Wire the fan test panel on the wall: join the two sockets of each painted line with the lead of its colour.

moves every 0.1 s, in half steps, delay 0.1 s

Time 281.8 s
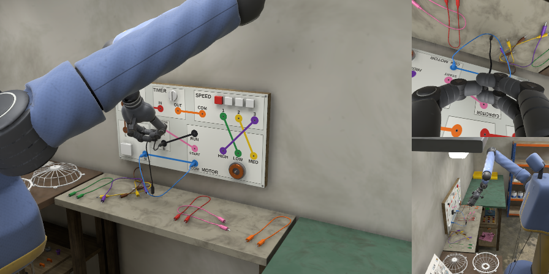C517 R451605595520582554404507526000t500491659i515503660m485505661e517491498

hold
hold
hold
R496498498
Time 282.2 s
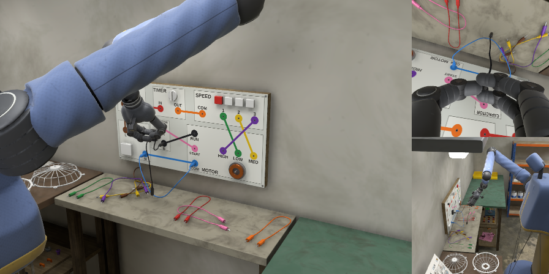C517 R451605594520582554404507526000t500491659i515503660m485505661e517491499

hold
hold
hold
hold
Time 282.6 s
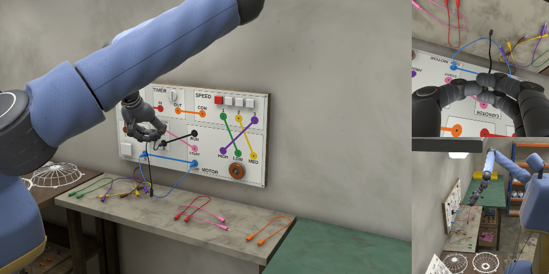C517 R450605594520582554404507526000t500491659i515503660m485505661e517491499

hold
hold
hold
hold
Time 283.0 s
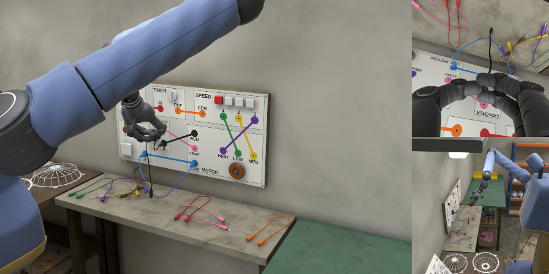C517 R450605594520582554404507526000t500491659i515503660m485505661e517491499

hold
hold
hold
hold
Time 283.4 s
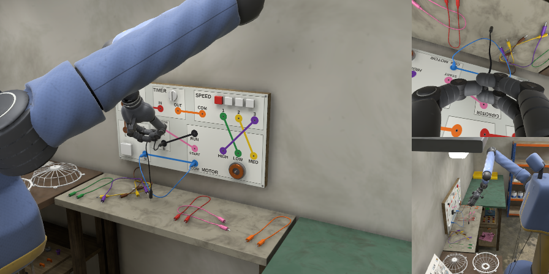C517 R450605594520582554404507526000t500491659i515503660m485505661e517491499

hold
hold
hold
hold
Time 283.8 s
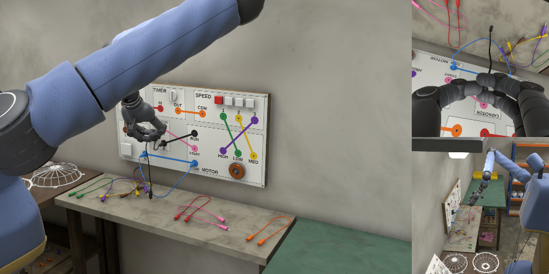C517 R450605594520582554404507526000t500491659i515503660m485505661e517491499

hold
hold
hold
R492508486496502500500
R489518470494502502500
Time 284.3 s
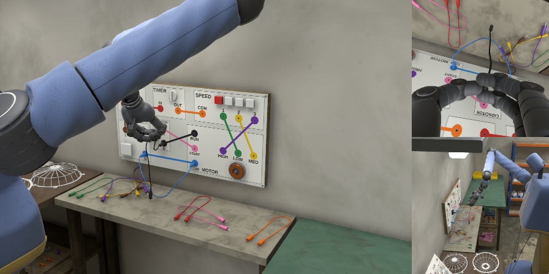C517 R450605594520582554404507526000t500491659i515503660m485505661e517491499

R487520466496500502500
R489520468e508510494
R490516478
R490510492
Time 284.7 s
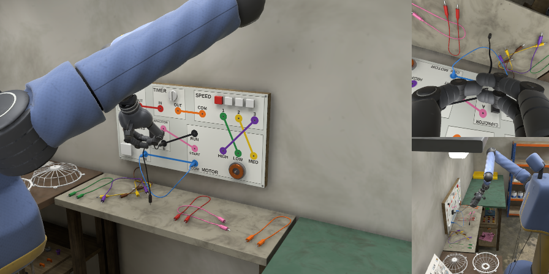C517 R449611587520584551404507526000t500491659i515503660m485505661e517492499

R486516504
R480526510
R476534516506498500500
R472540519512496500500
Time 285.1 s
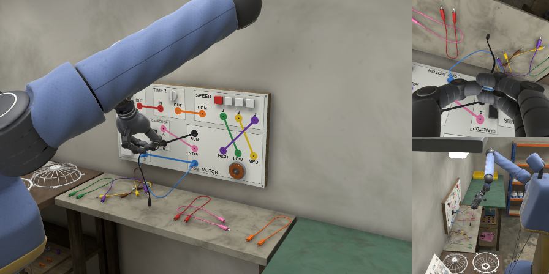C517 R446615588520584551404507526000t500491659i515503660m485505661e516494504

R470544519520496500500e503550534
R470542519526494500500
R470542521526494500500
R470544521524494502500
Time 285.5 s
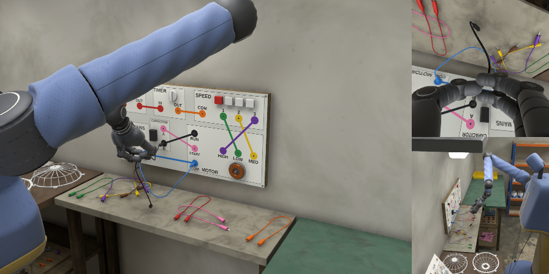C517 R440626593517575564403502523000t500491659i515502660m485505661e515508514

R474546523524494504500
R478546526522496506500e540602489
R480546524520498506500
R478546524518498508500
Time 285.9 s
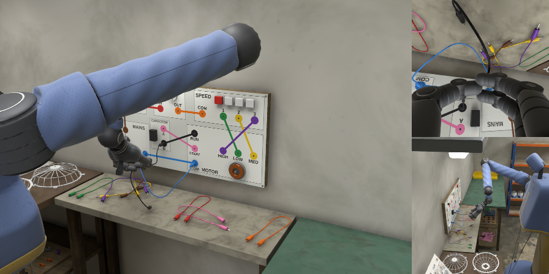C517 R435635599513565574402496520000t500491659i515502660m485505661e519522516

R482544522516498508500
R484538520516498506500
R484534518516498506500e545616433
R484530518514498506500e539618433
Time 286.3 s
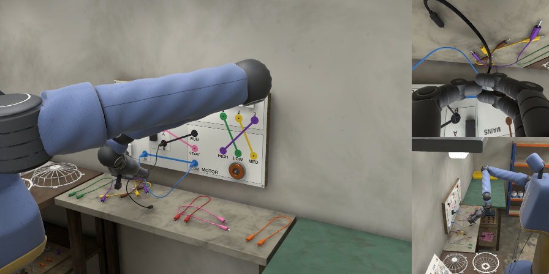C517 R431645604510557582402489519000t500491659i515501659m485505661e526545511

R490518512510498504500e525584448
R494502508e515534472
hold
R496496502502500502500
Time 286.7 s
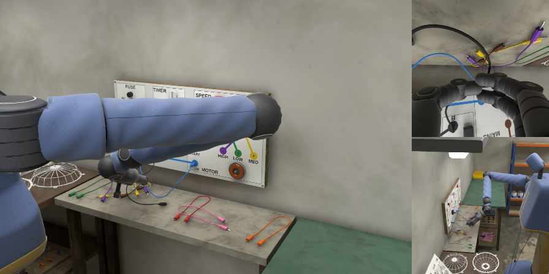C517 R429650607508552585403485518000t500491659i515501659m485505661e531562503

R498496500
hold
hold
hold
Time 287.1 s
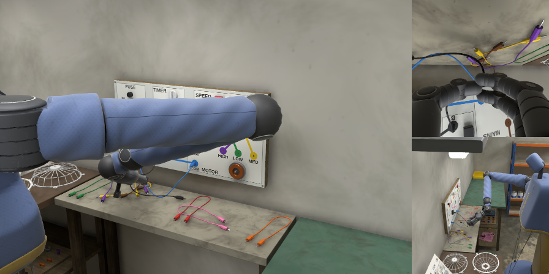C517 R429650607508551585403484518000t500491659i515501659m485505661e531563502

hold
hold
R496486498498502498500e496482510
R496476496496504498500e488464526
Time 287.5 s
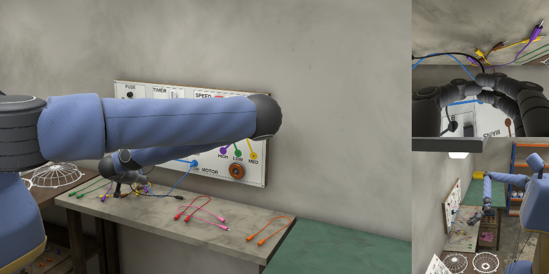C517 R429649607507551586403484518000t500491659i515501659m485505661e531563502

R496472498494506498500e481462538
R498472498492508498500e471462551
R500468496492508498500e465454559
R502468496492510498500e457446565
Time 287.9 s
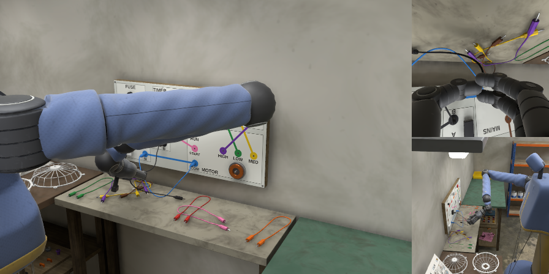C517 R429644607511554583403486522000t500491659i515501659m485505661e527554511

R502468498490510496500e451444567
R500466498490510496500e449438565
R500454494486514496500e433418573
R502434494482520496500e423394571
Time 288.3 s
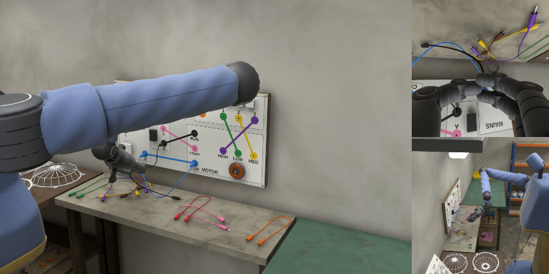C517 R430638605517560578405489529000t500491659i515501659m485505661e514538527

R502426494480524496500e421382556
R502430492480526496500e417366542
R500446494482532498500e397358542
R498462496484536498500e383368542
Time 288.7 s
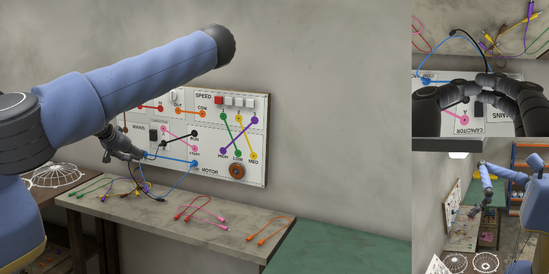C517 R432623604530569566411496545000t500491659i515501659m485505661e495509537

R496474500486540498500e383392538
R494482502486550500500e373408540
R494492502486558502500e359414537
R494498504486560502500e355420529
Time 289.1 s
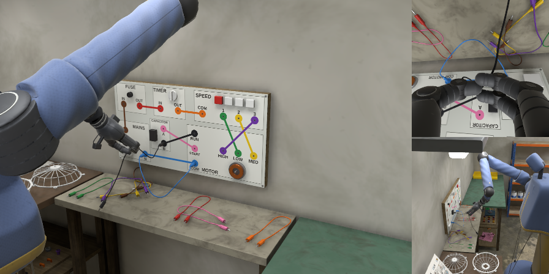C517 R432620603546574549427501568000t500491659i515501659m485505661e475492544

R492504508488556502500e364438523
R486522514490546504500e381470528
R482542520494534504500e419512536
R480554524498522502500e453546543
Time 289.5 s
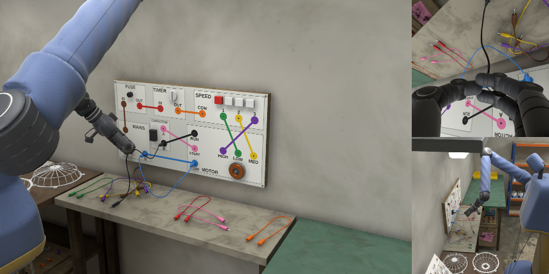C517 R430623605560578518463507593000t500491659i515501659m485505661e441480552

R478558524500512500500e469558543
R478558520500506500500e473558539
R478554518500506500500e479554534
R480544516500506500500e481548528
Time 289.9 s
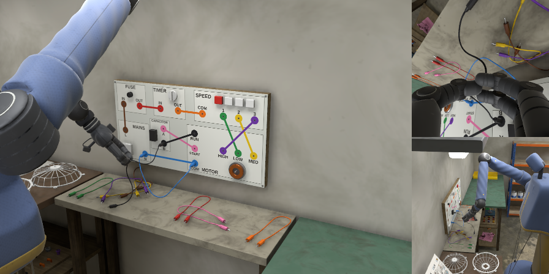C517 R427635609561579512471508595000t500491659i515501659m485505661e435489559

R486532512
R492516504
R498502500502500500500
hold
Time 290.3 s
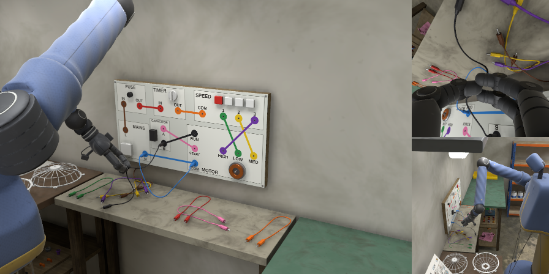C517 R424643612561578509474509596000t500491659i515501659m485505661e432496563

hold
hold
hold
hold
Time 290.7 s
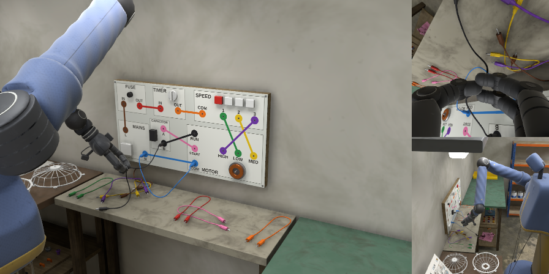C517 R424643612561579510474508596000t500491659i515501659m485505661e432496563

hold
hold
hold
hold
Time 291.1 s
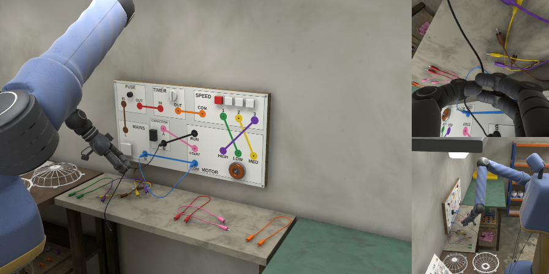C517 R424643612561579510474508596000t500491659i515501659m485505661e432496563

hold
hold
hold
hold
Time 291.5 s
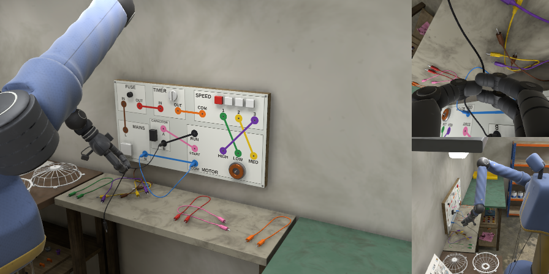C517 R424643612561579510474508596000t500491659i515501659m485505661e432496563

hold
hold
hold
hold
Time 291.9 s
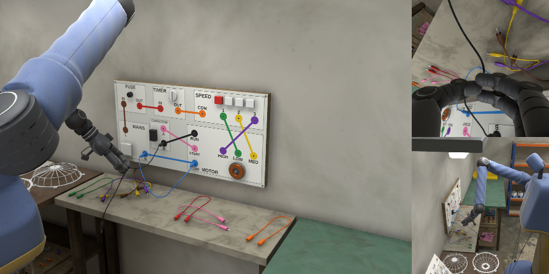C517 R424643612561579510474508596000t500491659i515501659m485505661e432496563

hold
R508504492500492504500
R522510482498484506500
R537516473498478508500
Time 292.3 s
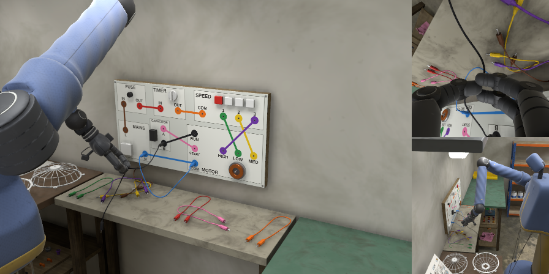C517 R425644611559580512470508595000t500491659i515501659m485505661e437495561

R543522469498472510500e583488472
R545524467496468512500e591490466
R545522467496470512500e599496462
R537518473496476510500e605516464
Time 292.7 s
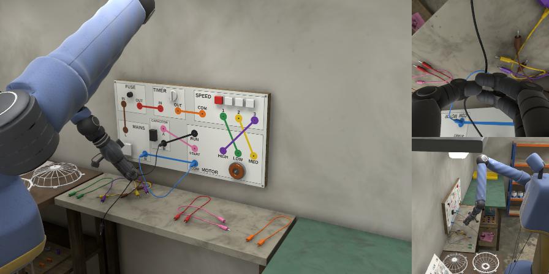C517 R433649606551583521452507588000t500491659i515501659m485505661e450493557

R526512481496480508500e601534468
R512506488e564528481
R502500496
hold
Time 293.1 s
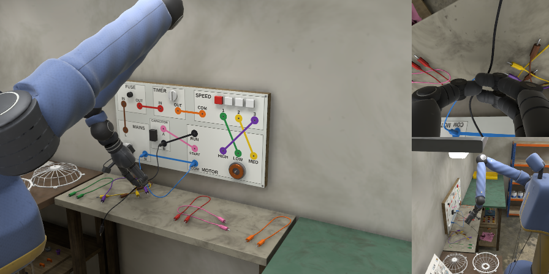C517 R440652601542587526440506580000t500491659i515501659m485505661e468497550

hold
hold
hold
hold
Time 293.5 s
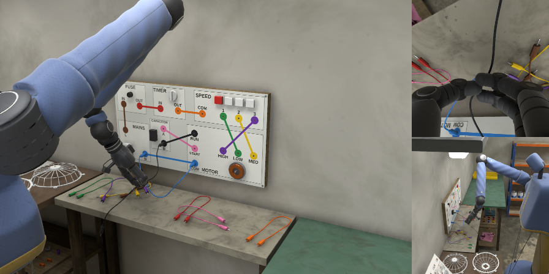C517 R440652601543587525440506580000t500491659i515501659m485505661e469497550

hold
Rt500503497i500502499m500498497
Rt500494499i500511501m500508499
Rt500488500i500518501m500515499
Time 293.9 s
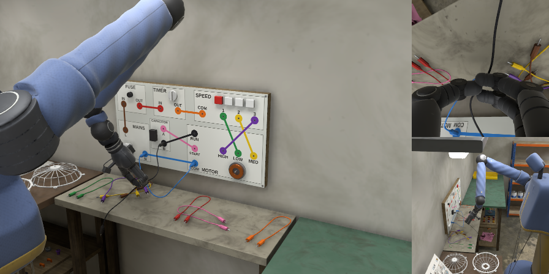C517 R440652601543587525440506580000t500491659i515502659m485505661e469497550

Rt500487500i500517501m500515500
Rt500492500
hold
hold
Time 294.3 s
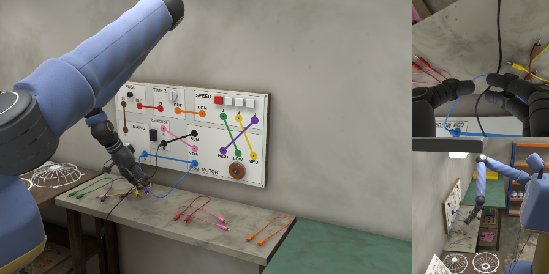C517 R440652601543587525440506580017t500479658i515519660m485519660e469497550

hold
hold
R496496498
R492486496
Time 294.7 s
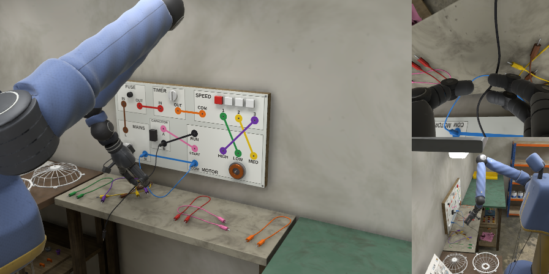C517 R440652601543587525440506580020t500478658i515521660m485521660e469497550

R486474492500498500500
R474460486498496504500
R466452479494492508500
R467468473484480520500e561480451
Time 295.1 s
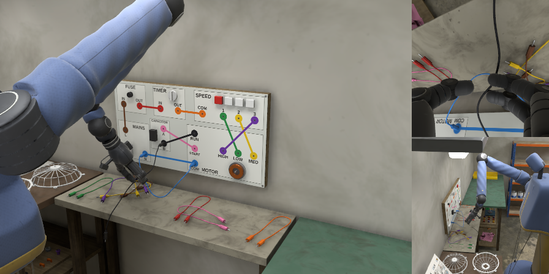C517 R437647600541587526439506579020t500478658i515521660m485521660e469493548

R469492473473466533500e603502432
R472506475467460537500
R474512478465460535500
R476512484469466529500
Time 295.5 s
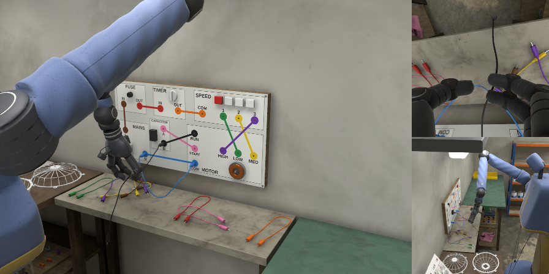C517 R429644594518597516422504562020t500478658i515521660m485521660e485492536

R478510488476476522500
R486504492486486512500
R494500498
hold
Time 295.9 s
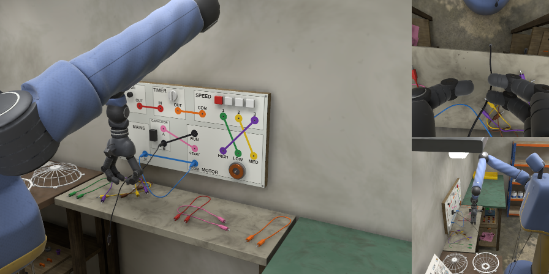C517 R425647590500600500411500545020t500478658i515521660m485521660e493497533

hold
hold
hold
R490496482496510502500e506502496
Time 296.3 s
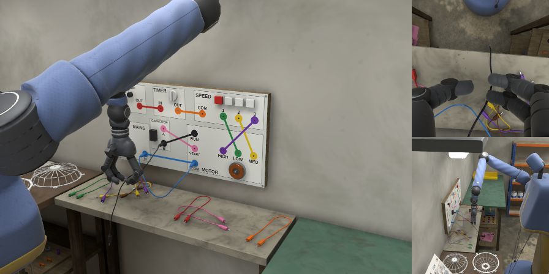C517 R425647590500600500411500545020t500478658i515521660m485521660e493497533

R481494462492522506500e516508490
R473492441488534512500e534518479
R465494423484546518500e555534465
R464502413480560526500e583560446
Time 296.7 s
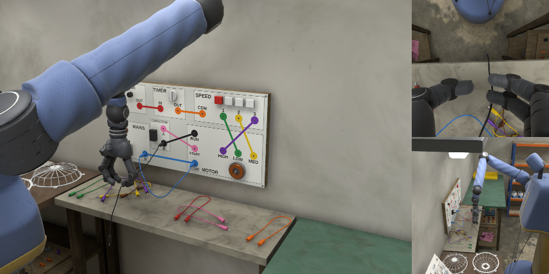C517 R422646583495600495419499559020t500478658i515521660m485521660e497499530

R466510413477568534500e601578426
R477522434479570538500e604584412
R485534458483568540500e606604400
R490540476489562540500e604624390
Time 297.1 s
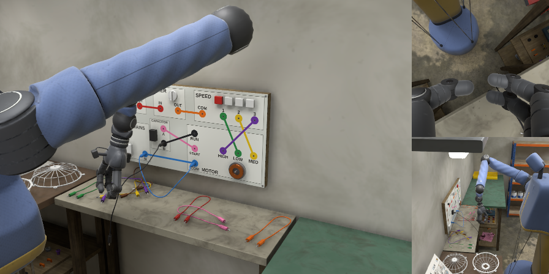C517 R415648565469594489457496590020t500478658i515521660m485521660e516512516

R496542482493560540500e596628378
R498544486497558540500e585626370
R498546486503556538500e573628361
R496546486507556536500
